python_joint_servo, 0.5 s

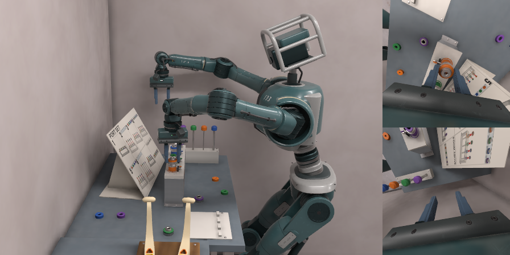R joints 110 23 -105 45 -71 99 -77, 607 -243 1048, -2 0 -100, 99 14 -1, 45. L joints 116 41 -120 100 -72 75 160, 471 198 932, 0 -1 -100, 95 31 0, 34. Torso joints 337. Base. Camera 189 1678 1525, 14 -95 -29, -99 -15 2
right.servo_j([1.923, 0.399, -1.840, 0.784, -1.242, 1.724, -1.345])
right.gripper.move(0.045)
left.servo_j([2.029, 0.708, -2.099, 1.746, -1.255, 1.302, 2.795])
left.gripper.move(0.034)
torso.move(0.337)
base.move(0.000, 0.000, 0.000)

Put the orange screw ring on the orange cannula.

left.servo_j([2.022, 0.708, -2.102, 1.747, -1.261, 1.294, 2.797])
left.gripper.move(0.024)
